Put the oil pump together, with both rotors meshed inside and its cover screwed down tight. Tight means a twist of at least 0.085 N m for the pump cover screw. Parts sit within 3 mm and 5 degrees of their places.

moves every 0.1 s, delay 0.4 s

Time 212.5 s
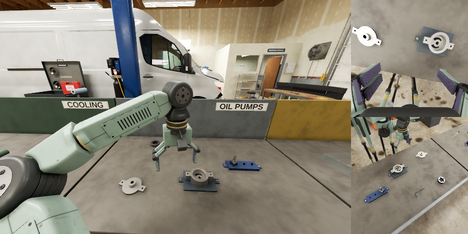C521 R501573332500600500598500518120e429547290

hold
B505501495
B518503481
B534505464
B544506454
B546507452
B541506457
B526504472
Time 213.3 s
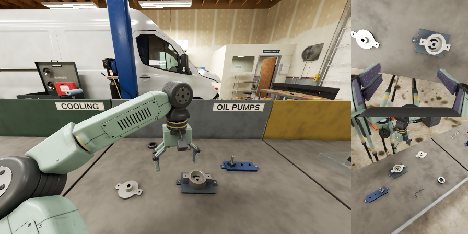C520 R501572332500600500598500518120e428547287

hold
hold
hold
hold
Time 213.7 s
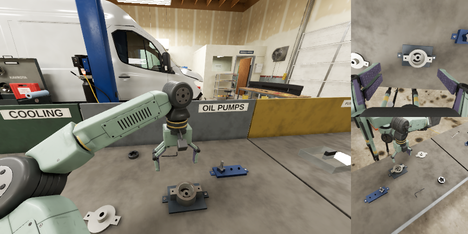C521 R501573332500600500598500518120e429546287

hold
hold
hold
hold
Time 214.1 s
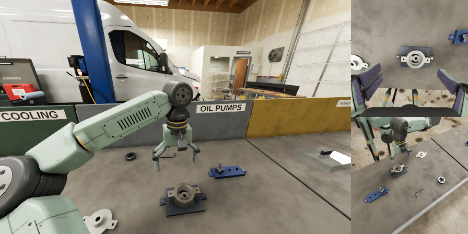C521 R501573332500600500598500518120e429547290

R492503507500499500460
R483506515500499500460
R473510523500498500460e492510496
R466513530500497500462e492501488
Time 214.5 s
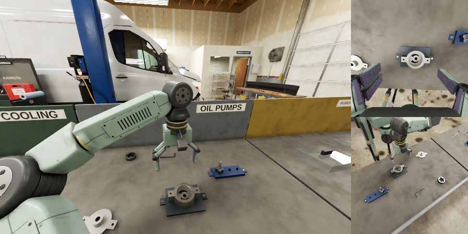C521 R501573332500600500598500518120e429547290

R462514533500496500500e493500488
R461514533500495500500e494507496
R460515536501495500500e495511501
R460515536501495501500
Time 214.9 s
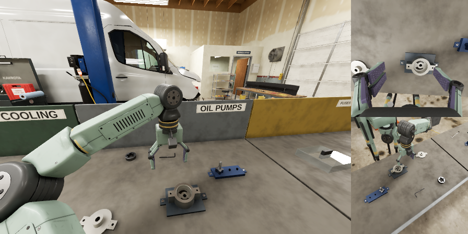C521 R492576340500600500598500520103e427550289

R460515535501494501500
R461515535501494501500
R460515535501495500500
R460515535501495500500
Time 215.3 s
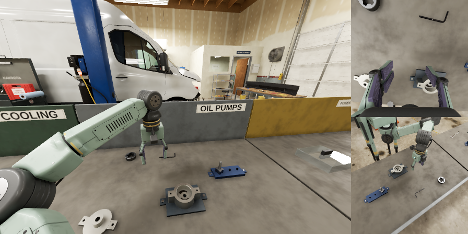C521 R475582355501600499596500527076e425552286

R460515536501494501500
R461515536501495501500
R461516535501496501500
R464516532501497501500
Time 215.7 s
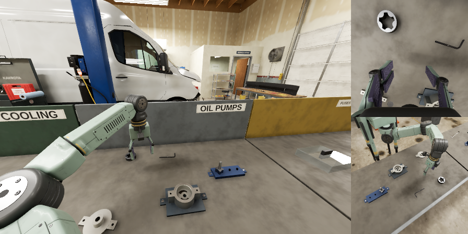C521 R458589369501600499594499534076e425557290

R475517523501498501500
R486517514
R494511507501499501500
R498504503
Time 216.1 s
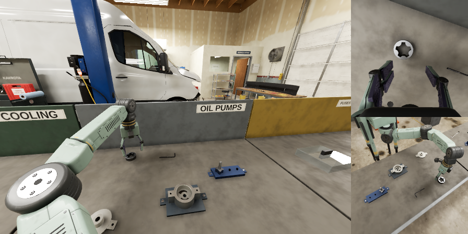C521 R441596384501600499591500541076e429560298

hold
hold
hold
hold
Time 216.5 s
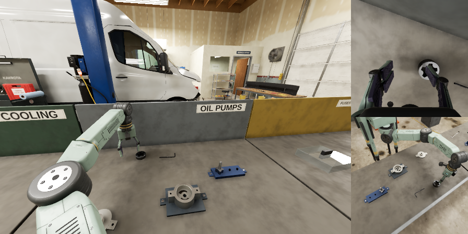C521 R435601390500600499591500542076e432563303

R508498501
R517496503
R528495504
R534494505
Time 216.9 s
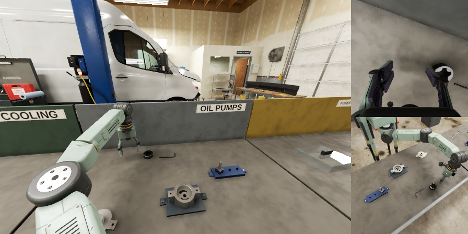C521 R435602390500600500591500542076e432563302

R535494506
R532496505
R525499504
R519502503
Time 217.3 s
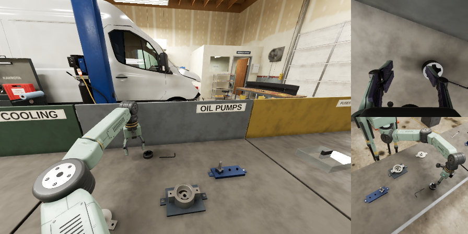C521 R444600391500600500591500542076e433563304

R512506502
R507509501
R503506501
R501502500
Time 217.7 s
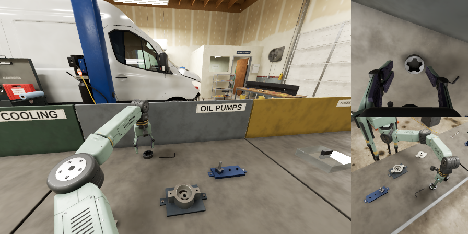C521 R456598393500600500591500542076e437561308

hold
hold
R499507500
R499513500
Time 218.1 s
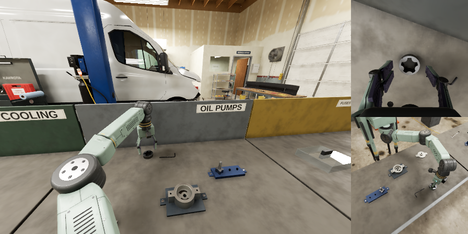C521 R459601394500600500591500542076e438563309

R499514500
R500511500
hold
R500502500
hold
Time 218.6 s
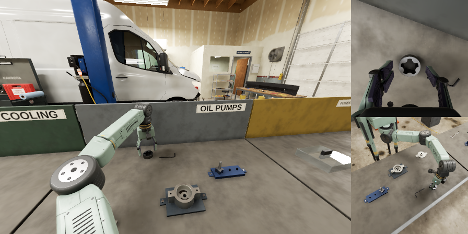C521 R459604393500600500590500543076e437564308

R500500500500500500468
hold
hold
hold
hold
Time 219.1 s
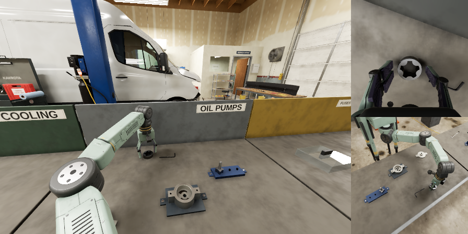C521 R459607393500600500591500542076e436566308

hold
hold
hold
hold
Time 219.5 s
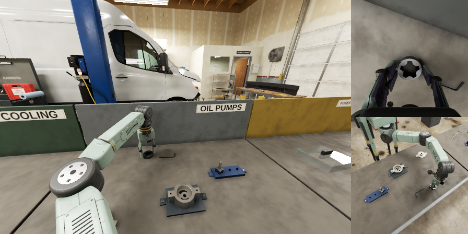C521 R459607393500600500591500542057e436566308

hold
R500495500
R500490500
R500486500
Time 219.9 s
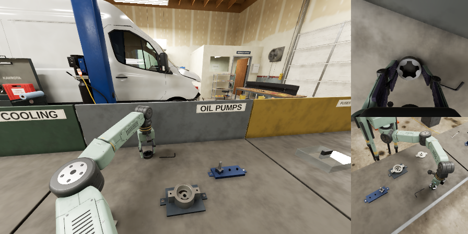C521 R459607393500600500591500542057e436566308

R500486500
R501491500
hold
R500499500
hold
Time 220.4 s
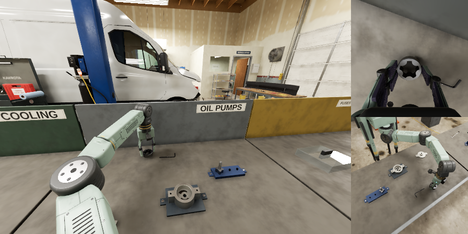C521 R459604393500600500591500543057e437564308

R501499498
R506498491500501500500
R513496483500503500500
R522493472500506500500
R528492463500509500500e485486478
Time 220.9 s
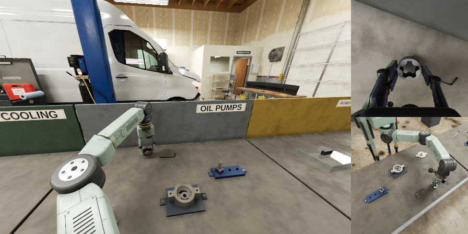C521 R459601393500600500591500542057e438563309

R531491458499511499500e487482477
R533491456499512499500
R533491457499514499500
R533491457499515500500
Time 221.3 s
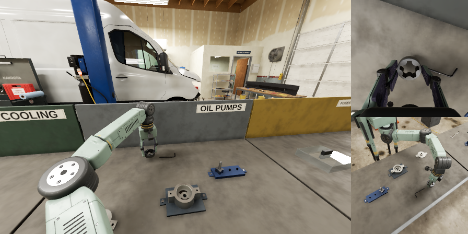C521 R465600386500600501592500538057e434562304

R533491456499515500500
R534491456499515499500
R534491456499514499500
R533491456498513500500
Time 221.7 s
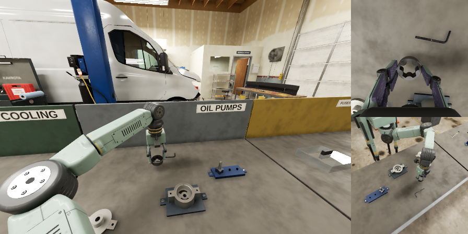C521 R479596368500600501598500521057e428556295

R532491458498512500500
R531493460499510499500e504491500
R525499468499507499500
R517505479499505499500
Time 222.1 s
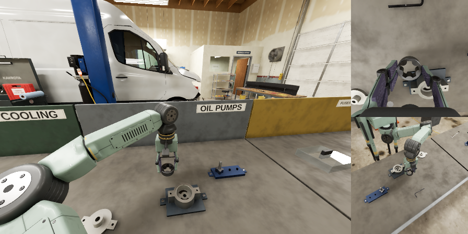C521 R493593349500600501600500499057e427554291

R510510489
R503510496
R500506499500500500500
R500502501
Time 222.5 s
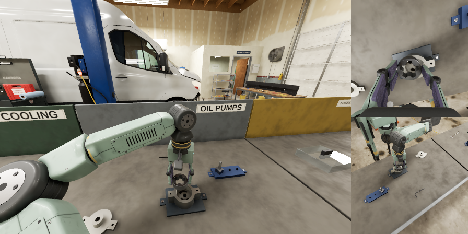C521 R505591332499600500599501485057e428551291

hold
hold
R500500500
R501501499500499500500
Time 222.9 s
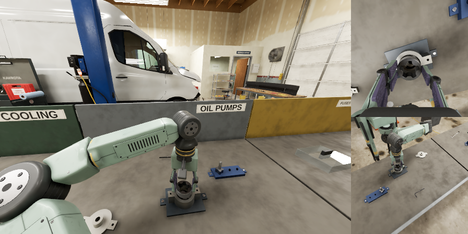C521 R508595329500600500598500482057e428553292

R501502499500495500500
R500502500500490500500
R499501500500483500500
R500501500500477500500
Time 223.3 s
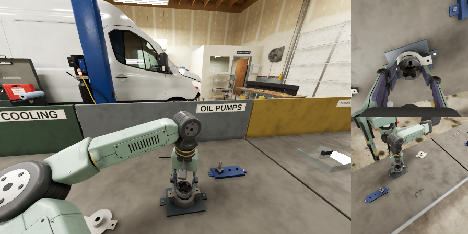C521 R508595329500600500598500482057e428553292

R500502500500474500500
R500502500500475500500e500501500
R500503500500479500500
R500504500500484500500
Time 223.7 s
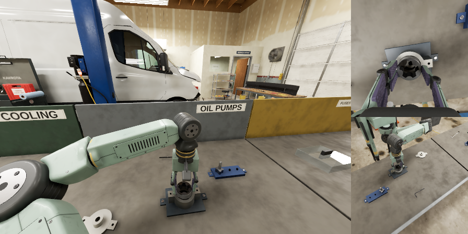C521 R508596329500600500600500502057e428551291

R500504500500490500500
R500504500500493500500
hold
hold
